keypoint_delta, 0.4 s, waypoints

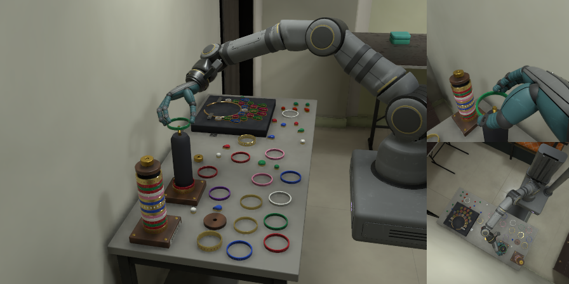R -106 482 1010, 4 67 -74, -98 -10 -14, 50, tips 14 8 105, 18 66 105, 4 74 105. Base. Camera 709, -2 48 88, 100 4 0

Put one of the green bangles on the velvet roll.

R501570500485498498514501502t500505500i500500500m500494499 B500500500
